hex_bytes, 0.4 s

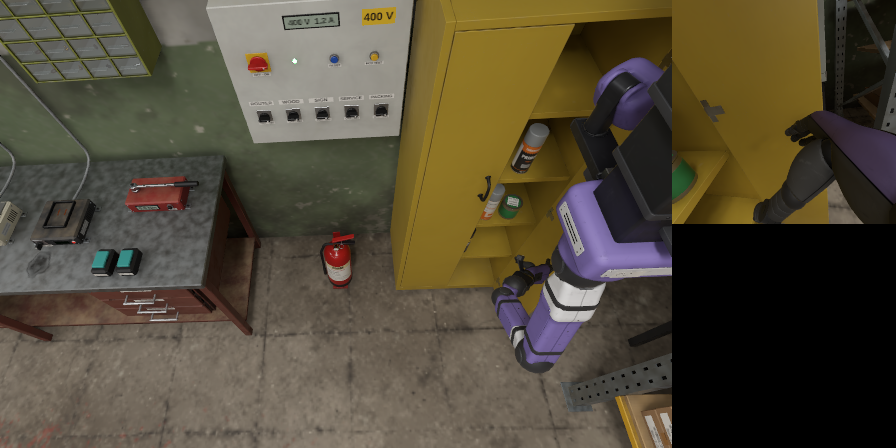R 677 1413 646, 13 63 76, 99 -3 -15, 93, tips 15 -10 122, 21 104 119, 4 105 123, -13 106 119, -28 101 99. Base. Camera 2236, -5 86 51, 100 6 0

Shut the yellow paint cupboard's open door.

636A115D5599937A29000800800800800800800800800800800800800800800800800800800
